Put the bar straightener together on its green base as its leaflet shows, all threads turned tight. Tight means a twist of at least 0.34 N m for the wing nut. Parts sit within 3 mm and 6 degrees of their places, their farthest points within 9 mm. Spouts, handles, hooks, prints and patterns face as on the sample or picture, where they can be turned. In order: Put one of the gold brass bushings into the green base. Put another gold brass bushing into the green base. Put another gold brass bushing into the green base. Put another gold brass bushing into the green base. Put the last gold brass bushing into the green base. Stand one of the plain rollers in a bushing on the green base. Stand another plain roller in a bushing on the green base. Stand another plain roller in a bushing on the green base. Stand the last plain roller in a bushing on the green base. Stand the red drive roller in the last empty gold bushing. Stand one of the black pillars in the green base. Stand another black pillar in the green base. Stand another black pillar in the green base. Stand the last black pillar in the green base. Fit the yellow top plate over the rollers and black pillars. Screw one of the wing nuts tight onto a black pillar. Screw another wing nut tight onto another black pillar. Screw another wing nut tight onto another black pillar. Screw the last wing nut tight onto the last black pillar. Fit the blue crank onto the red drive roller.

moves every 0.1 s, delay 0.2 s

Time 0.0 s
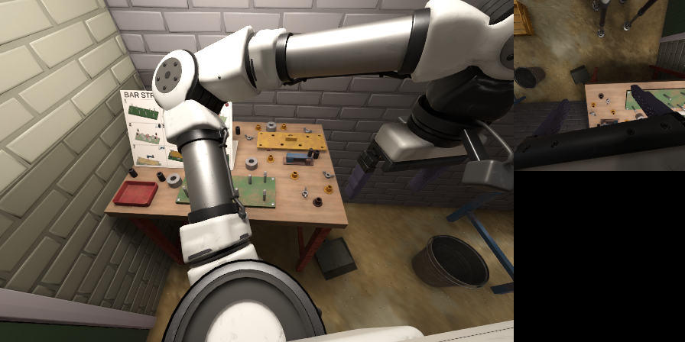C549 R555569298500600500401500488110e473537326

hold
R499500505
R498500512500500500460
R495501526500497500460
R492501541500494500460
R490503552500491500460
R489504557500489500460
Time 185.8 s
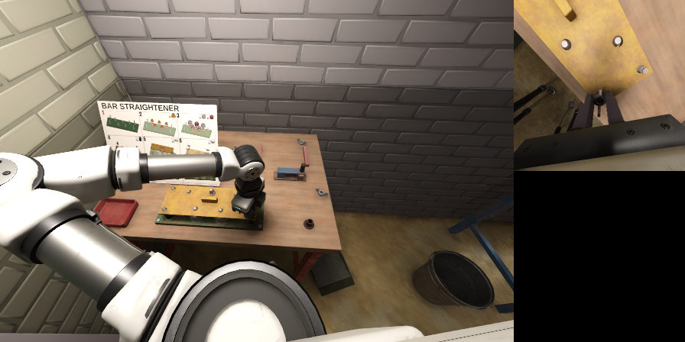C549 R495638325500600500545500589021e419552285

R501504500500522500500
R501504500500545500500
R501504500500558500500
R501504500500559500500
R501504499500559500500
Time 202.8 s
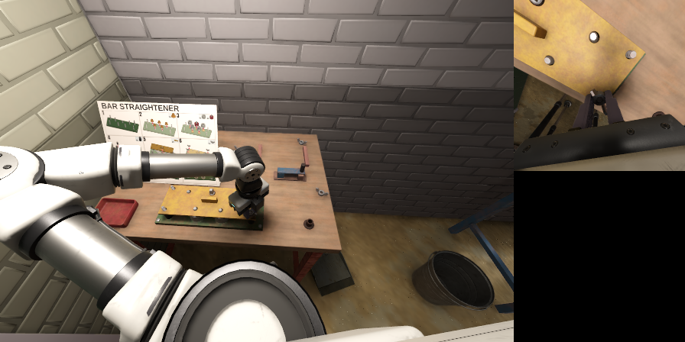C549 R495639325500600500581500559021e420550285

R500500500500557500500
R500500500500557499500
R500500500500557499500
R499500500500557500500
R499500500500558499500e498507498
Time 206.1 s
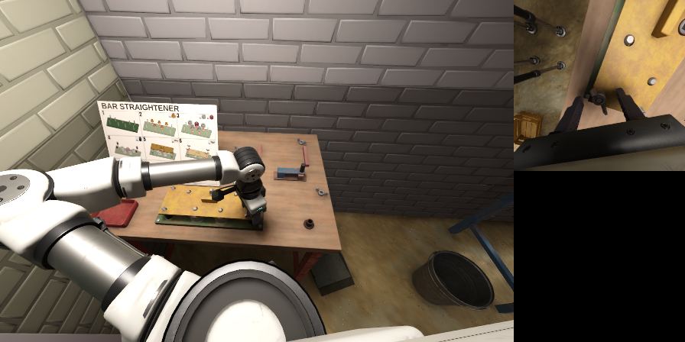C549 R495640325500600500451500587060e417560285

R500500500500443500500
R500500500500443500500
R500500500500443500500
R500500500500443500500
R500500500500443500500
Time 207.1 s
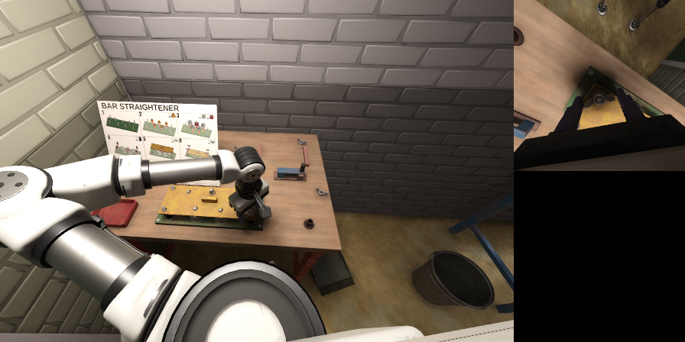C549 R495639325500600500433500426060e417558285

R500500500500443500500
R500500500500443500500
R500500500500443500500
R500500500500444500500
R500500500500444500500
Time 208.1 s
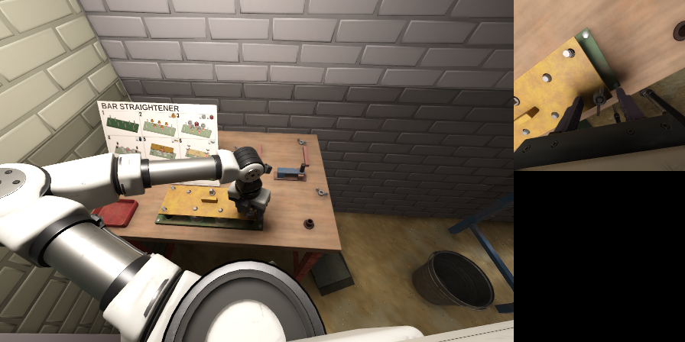C549 R495640325500600500596500470060e417557285

R500500500500443500500
R500500500500443500500e500501500
R500500500500443500500
R500500500500443500500
R500500500500443500500
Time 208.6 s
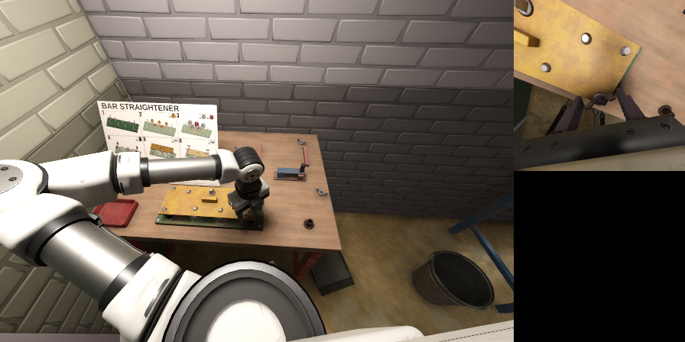C549 R495640325500600500576500565060e418556285

R501500500499443500500
R500500500499447500500
R500500500500465500500
hold
hold
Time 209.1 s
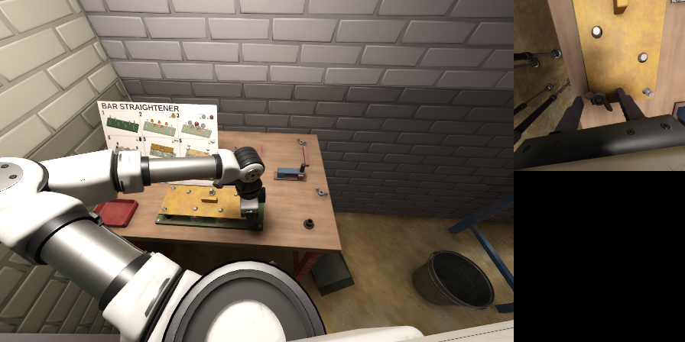C549 R495640325500600500488500599060e418554285

R500500500500500500460
R500500500500500500460
R500500500500500500460
hold
R500500500500500500460
R500500500500500500460
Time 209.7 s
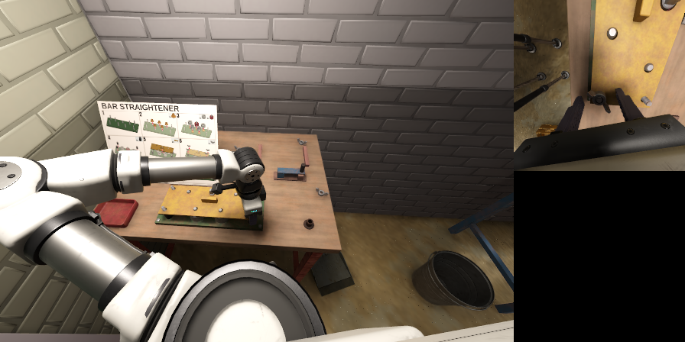C549 R495640325500600500476500597051e418554285

R500500500500500500471
hold
hold
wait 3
R500500500500522500500
R500500500500545500500
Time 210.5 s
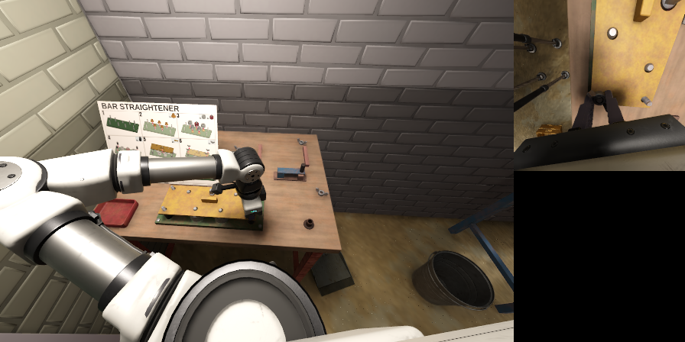C549 R495640325500600500476500597022e418554285

R500500500500556500500
R500500500500556500500
R500500500500557500500
R500500500500557500500
R500500500500557500500e498506500
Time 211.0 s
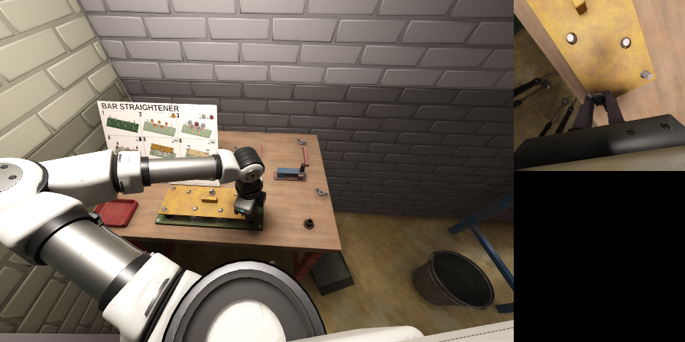C549 R495640325500600500543500590022e418555285

R500500500500557500500
R500500500501557500500
R500500500501557500500
R500500500500557500500
R500500500500557500500
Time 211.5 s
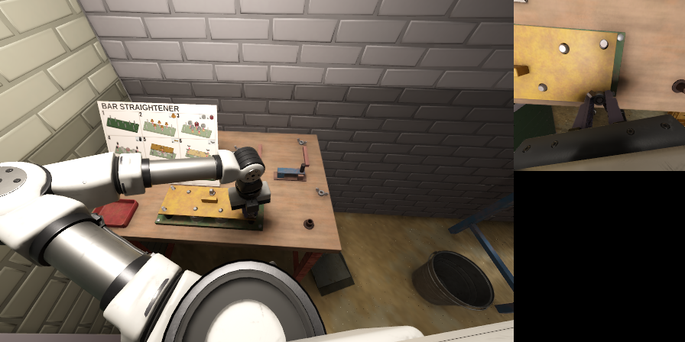C549 R495640325500600500599500512022e418557285

R500500500500557500500
R500500500500557500500
R499500500500557500500
R499500500500557500500e499505499
R499500500500556500500
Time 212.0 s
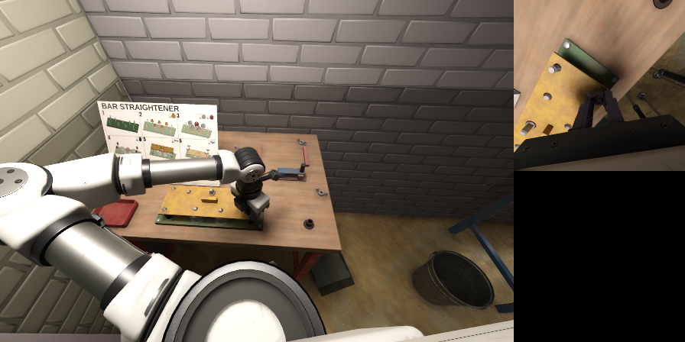C549 R495640325500600500556500417022e418557285

R500500500500556500500
R500500500500557500500
R500500500500557499500
R499500500500557499500
R499500500500557500500
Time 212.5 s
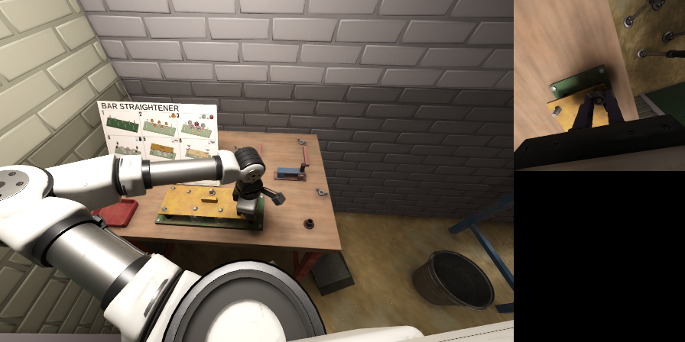C549 R495640325500600500470500405022e417558285

R499500500500557500500
R500500500500557500500
R500500500500557500500
R500500500500553500500
R500500500500534500500
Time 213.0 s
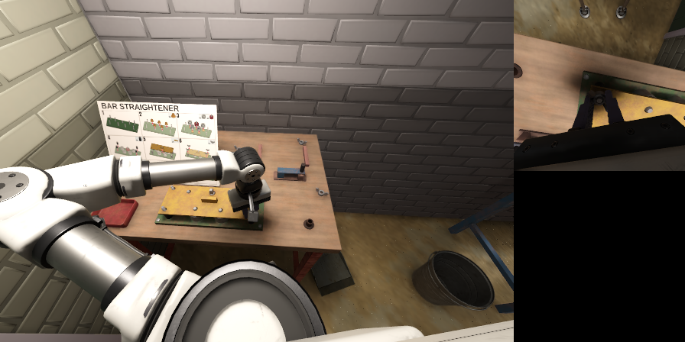C549 R495640325500600500404500474022e417559285

R500500500500514500500
hold
hold
R500500500500518500500
R500500500500536500500e498504499
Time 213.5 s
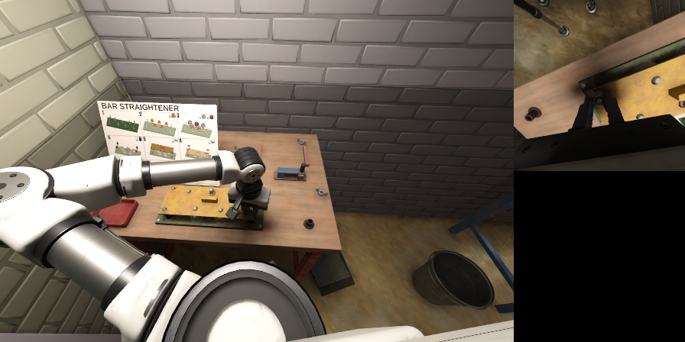C549 R495640325500600500403500524022e417559285

R500500500500546500500
R500500500500543500500
R500500500500528500500
R500500500500512500500
hold
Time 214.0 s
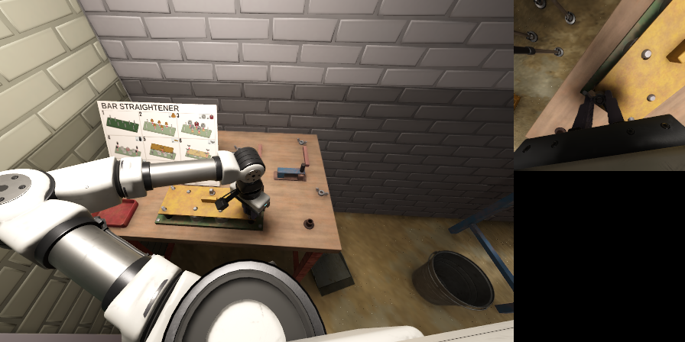C549 R495640325500600500430500571022e417560285

hold
R500500500500509499500
R500500500500517500500e496511498
R500500500500514500500
hold
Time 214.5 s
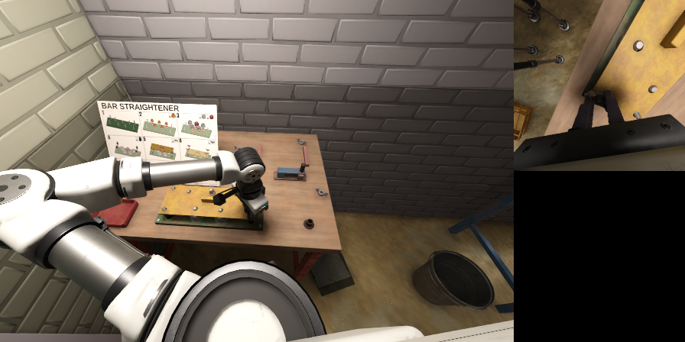C549 R495640325500600500441500581022e417560285

hold
R500500500500500500539
hold
hold
hold
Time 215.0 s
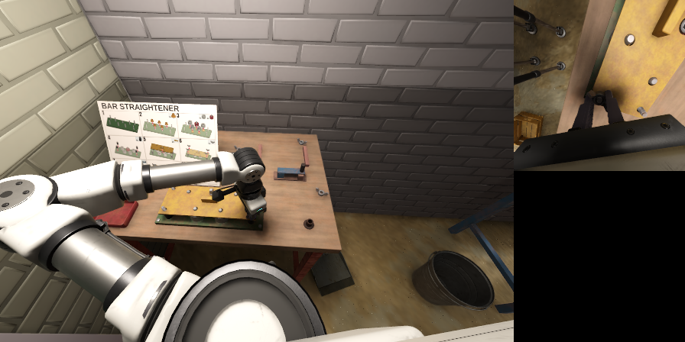C549 R495640325500600500451500587022e416563285

hold
hold
R500500500500496500500
R500500500500479500500e498505499
R500500500500459500500
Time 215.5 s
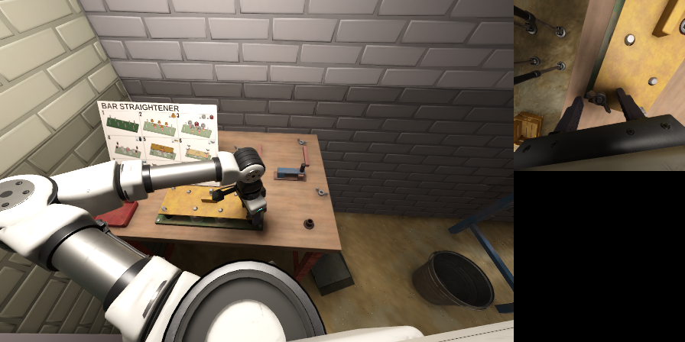C549 R495640325500600500451500587061e416563285

R500500500500448500500
R500500500500446500500
R500500500500446500500
R500500500500446500500
R500500500500445500500
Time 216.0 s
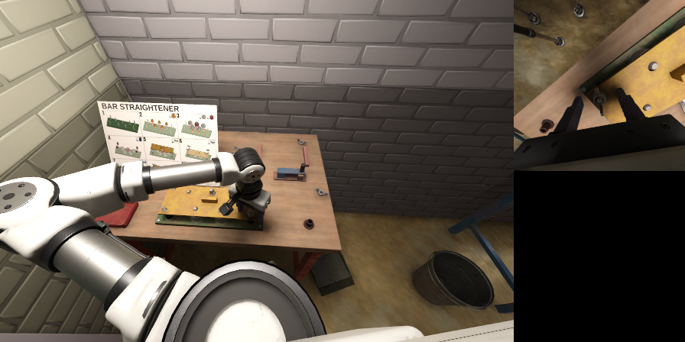C549 R495640325500600500408500539061e416564285

R500500500500445500500
R500500500500446500500
R500500500500446500500
R500500500500445500500e500503500
R500500500500445500500
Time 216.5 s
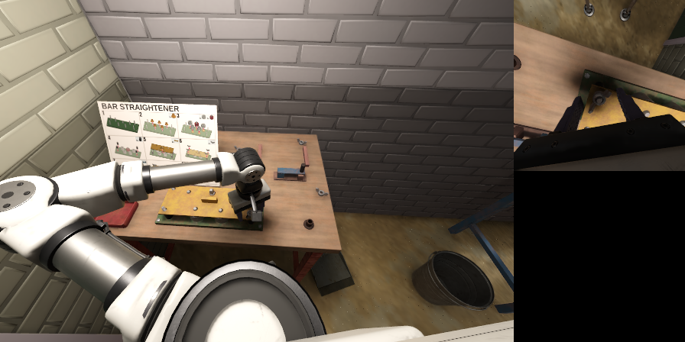C549 R495640325500600500420500439061e416564285

R500500500500446500500
R500499500500446500500
R500500500500446500500
R500500500500445500500
R500500500500445500500e500503500
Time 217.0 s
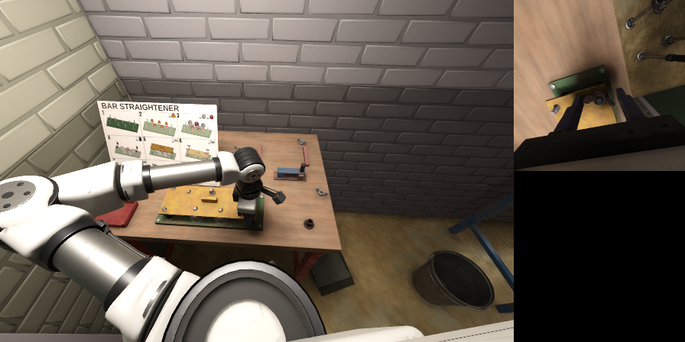C549 R495640325500600500495500400061e416564285

R500500500500446500500
R500500500501446500500
R500500500501446500500
R500500500500445500500
R500500500500449500500
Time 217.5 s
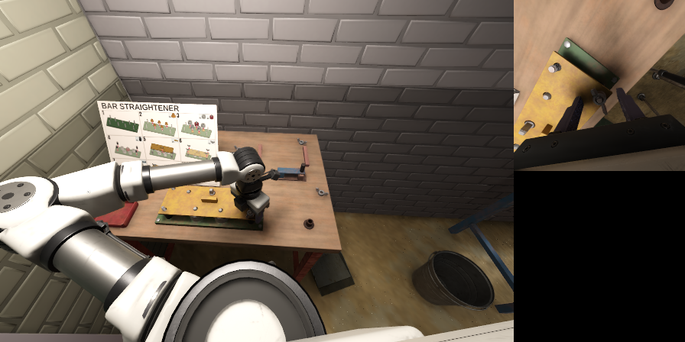C549 R495640325500600500579500438061e416564284

R500500500500467500500
R500500500500487500500
hold
R500500500500500500460
R500500500500500500460
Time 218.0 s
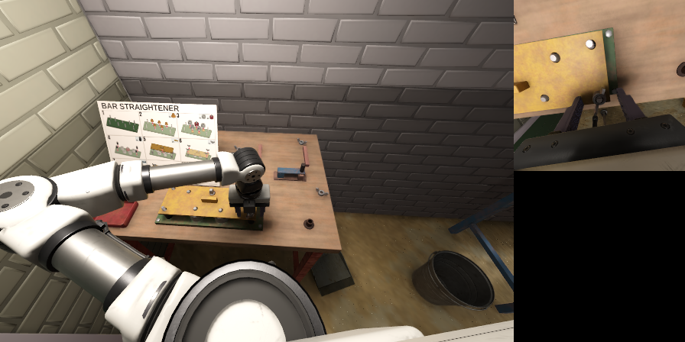C549 R495640325500600500600500501061e416563285

R500500500500500500460
hold
R500500500500500500460
R500500500500500500462
hold
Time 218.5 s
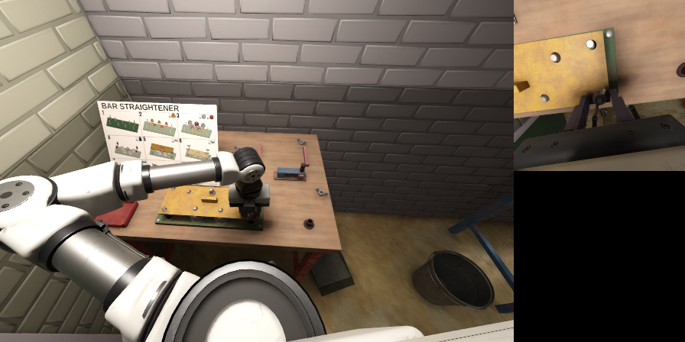C549 R495640325500600500600500502031e416563285

hold
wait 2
R500500500500519500500
R500500500500538500500
R500500500500549500500e500502500
R500500500500549500500
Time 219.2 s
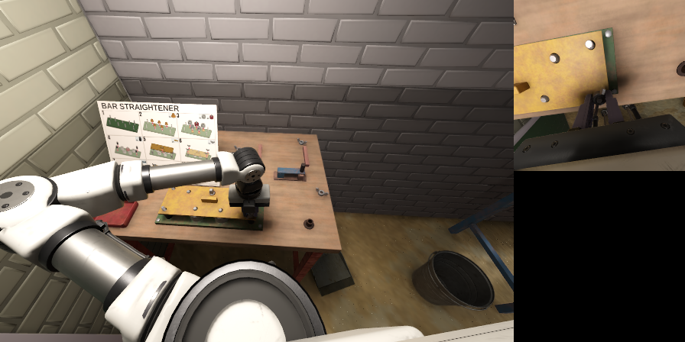C549 R495640325500600500600500493022e416563285

R500500500500549500500
R500500500500549500500
R500500500500549500500
R500500500500549500500
R500500500500549500500
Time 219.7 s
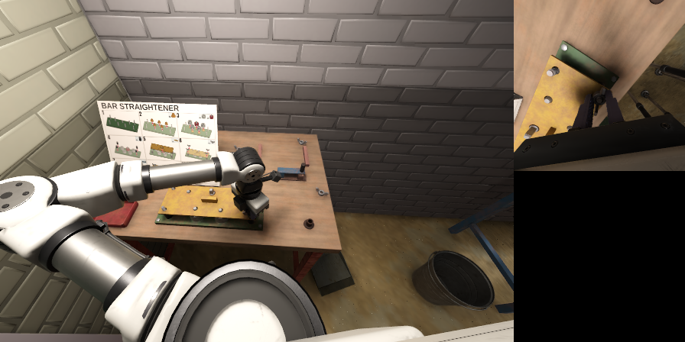C549 R495640325500600500560500420022e416564284

R500500500500546500500
R500500500500530500500
hold
R500500500500502500500
hold
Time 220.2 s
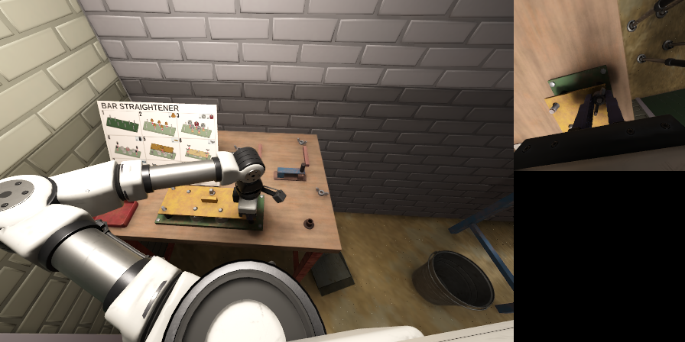C549 R495640325500600500488500401022e416563285

R500500500500503500500e498505499
R500500500500520500500
R500500500500538500500
R500500500500548500500
R500500500500549500500
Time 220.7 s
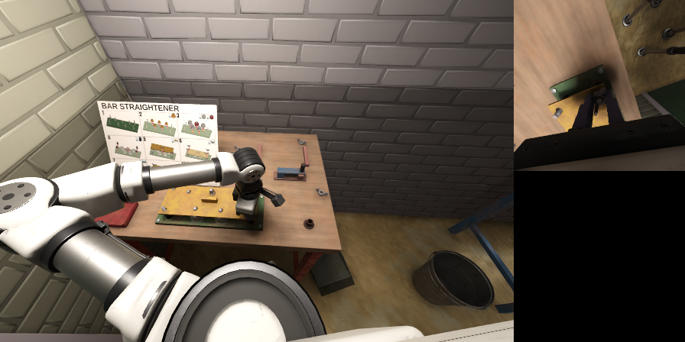C549 R495640325500600500461500408022e416564285

R500500500500550500500
R500499500500550500500
R500499500500550500500
R500499500500550500500
R500499500500550500500
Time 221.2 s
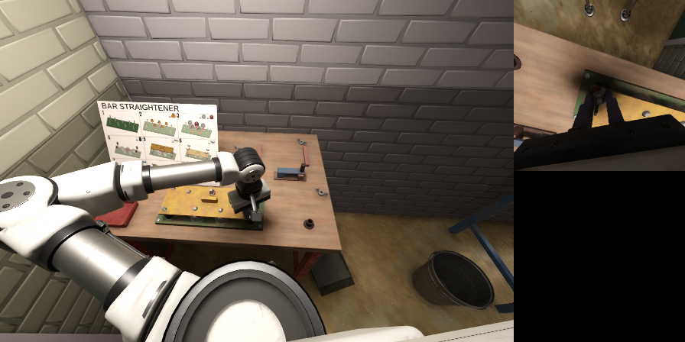C549 R495640325500600500407500463022e416564285

R500499500500547500500e500503500
R500499500500531500500
hold
hold
hold
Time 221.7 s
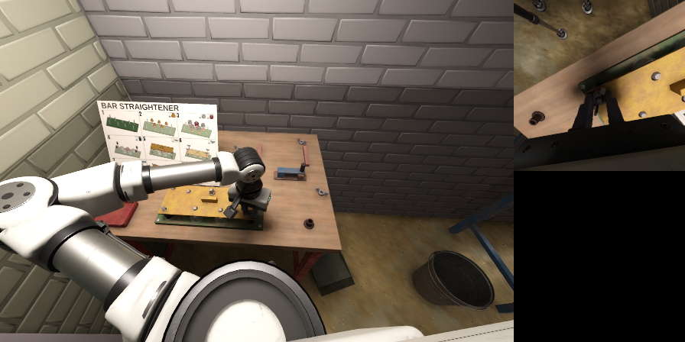C549 R495640325500600500405500533022e416564284

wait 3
R500498500
hold
hold
R500498500500521500500
R500498500500541500500
R500498500500552500500
R500498500500548500500
R500498500500531500500
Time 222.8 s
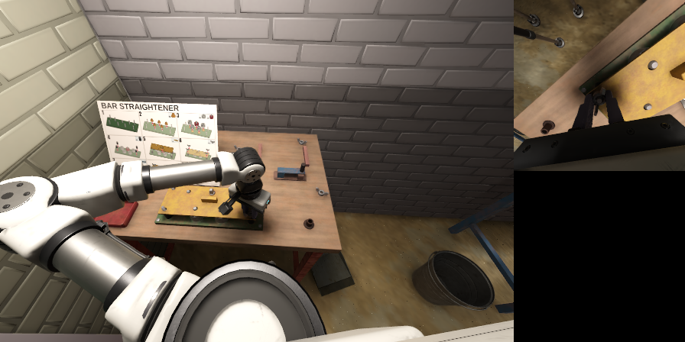C549 R495640325500600500418500557022e416564284

R500498500500513500500
hold
hold
hold
hold
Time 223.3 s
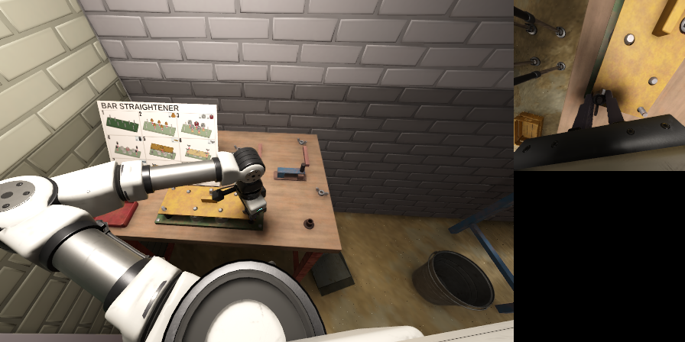C549 R495640325500600500452500588022e416564284

hold
R500497500
hold
hold
R500497500500500500539
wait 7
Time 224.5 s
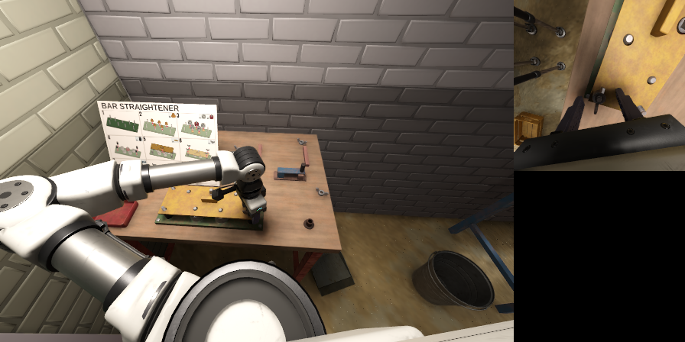C549 R495639325500600500452500588061e416563284

R501500500500488500500
R501500500500466500500e500504501
R500500500500450500500
R500500500500444500500
R500500500500443500500
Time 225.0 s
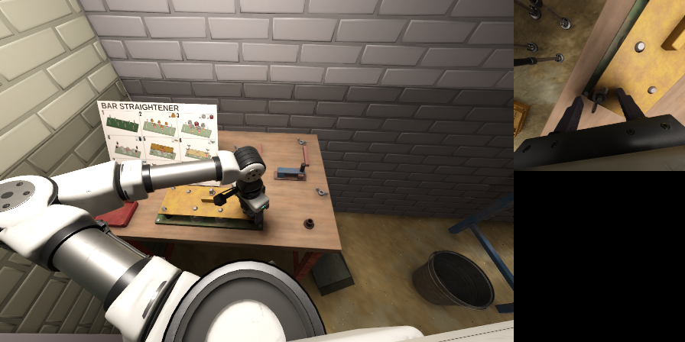C549 R495639325500600500428500570061e416564285

R500500500500443500500
R500500500500443500500
R500500500500443500500e498503499
R500500500500443500500
R500500500500443500500
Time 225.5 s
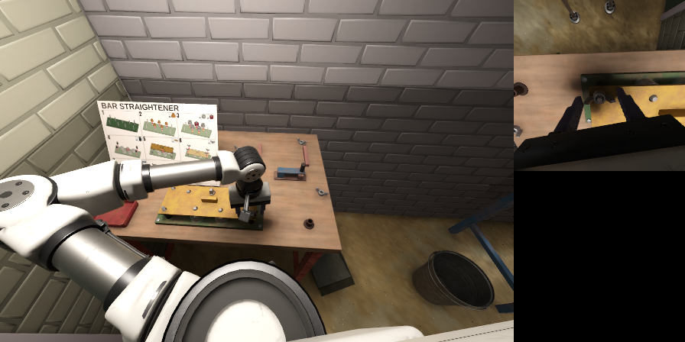C549 R495639325500600500405500468061e416564285

R500500500500443500500
R500500500500443500500
R500500500500443500500
R500500500500443500500
R500500500500443500500e499502499
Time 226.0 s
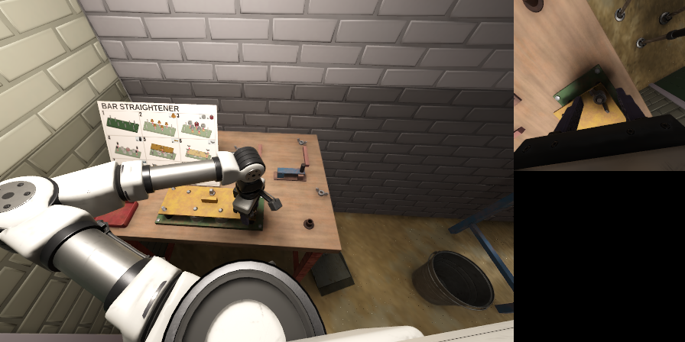C549 R495640325500600500467500406061e416564285

R500500500500443500500
R500500500500442500500
R500500500500443500500
R500500500500443500500
R500500500500443500500e500502500
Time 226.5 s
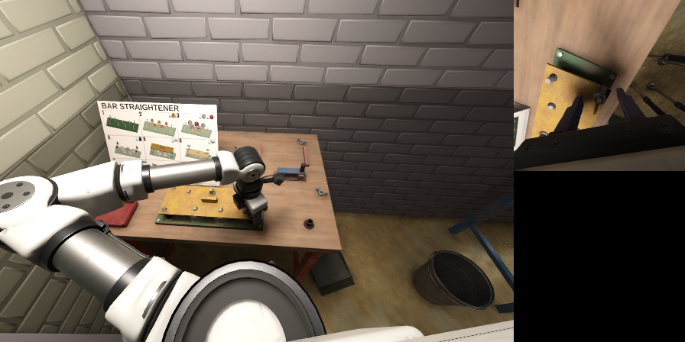C549 R495639325500600500570500428061e416564285

R500500500500443500500
R500500500500443500500
R500500500500443500500
R500500500500443500500
R500500500500443500500
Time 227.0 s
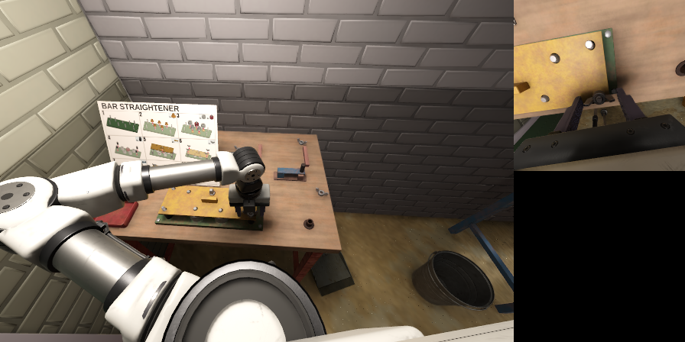C549 R495640325500600500599500510061e416564284

R500500500500443500500e500502500
R500500500500443500500
R500500500500443500500
R500500500500452500500
R500500500500469500500
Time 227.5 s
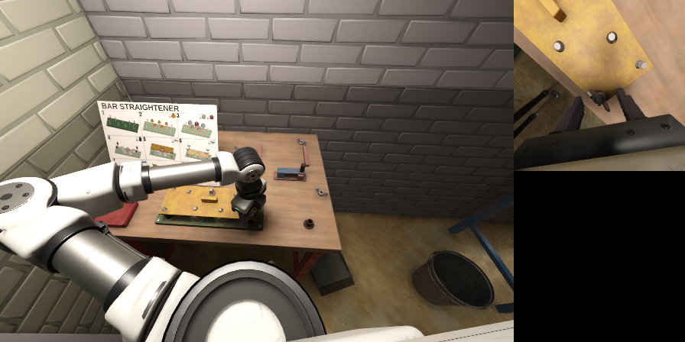C549 R495640325500600500545500589061e416564284

R500500500500482500500
R500500500500487500500
R500500500500488500500
R500500500500488500500
R500500500500488500500
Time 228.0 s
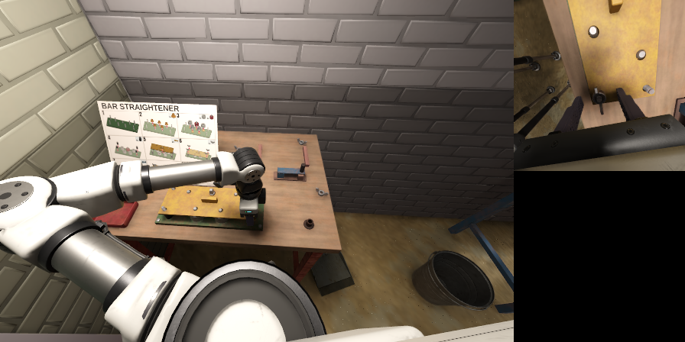C549 R495640325500600501500499600061e416564284

R500500500499489500500
R500500499499489500500e508470503
R500500500500489500500e517442504
Re515451503
R500499500
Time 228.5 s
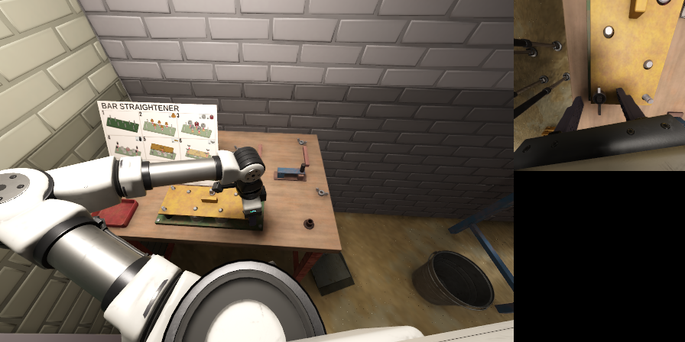C549 R495640325500600500479500598061e417560285

hold
R499500500500500500460
R500500500500500500460
R500500500500500500460
hold
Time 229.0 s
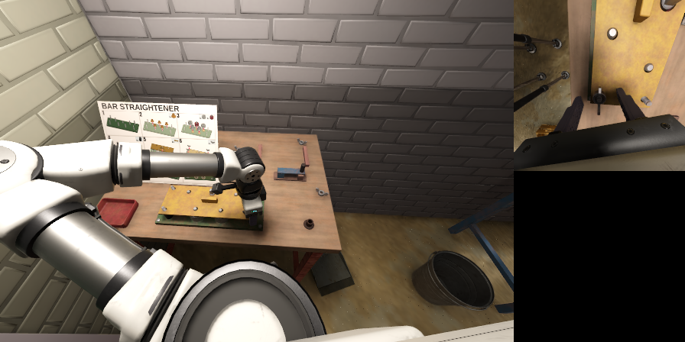C549 R495640325500600500475500597061e421547285

hold
R500500500500500500460
R500500500500500500466
hold
hold
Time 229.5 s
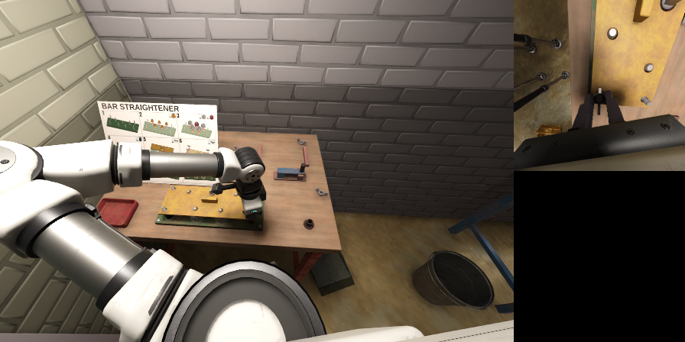C549 R495640325500600500475500597022e421548285

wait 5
R500502500e505493502
Re506490502
hold
hold
R501502500500521500500e492521500
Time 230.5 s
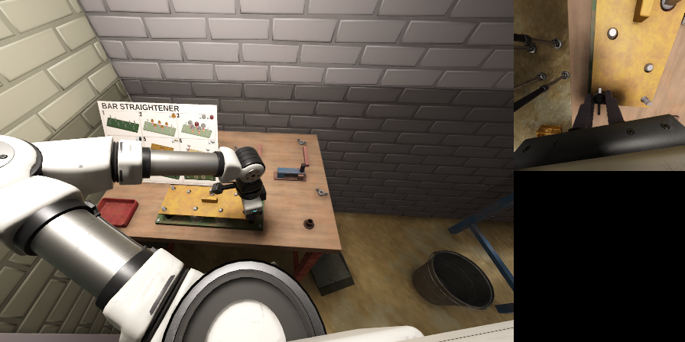C549 R495639325500600500475500597021e422545286

R501502500500542500500
R501502500500553500500
R500502500500554500500
R500502500500554500500
R500502500500554500500
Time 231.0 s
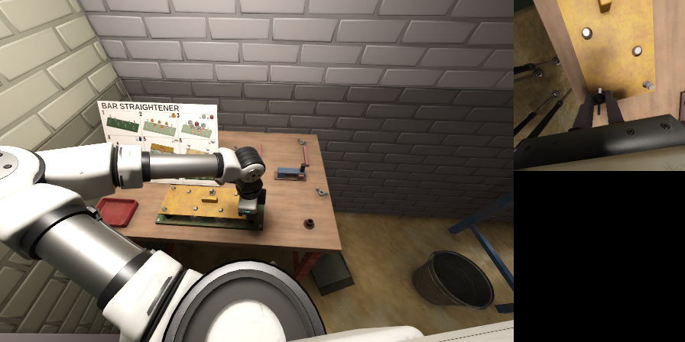C549 R495639325500600500521500598021e420550285

R501502500500554500500
R501502500500552500500e498508501
R500502500500536500500
hold
hold
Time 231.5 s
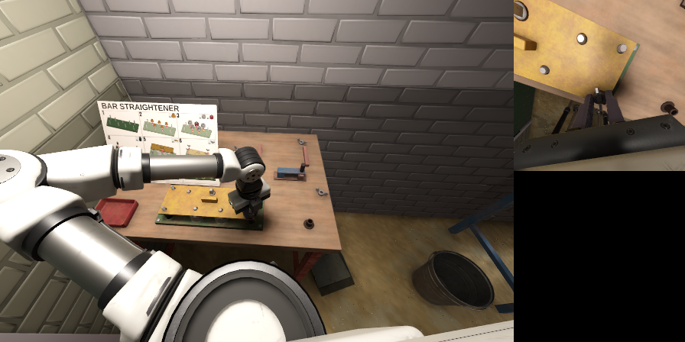C549 R495640325500600500590500544023e419552286

R500502500500502500500
hold
hold
R501502500500522500500
R500502500500543500500
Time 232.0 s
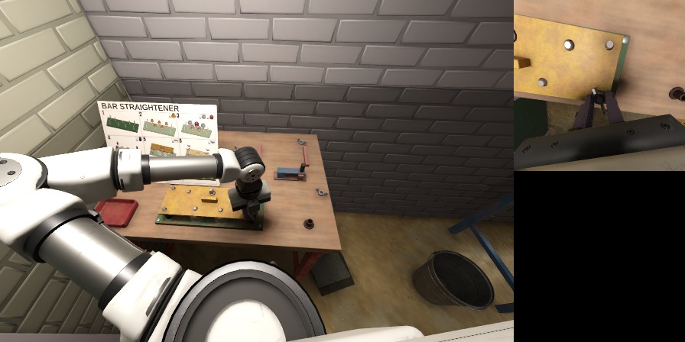C549 R495640325500600500595500532022e419553285

R500502500500554500500
R500501500500552500500
R500501500500535500500
R500501500500517500500
hold
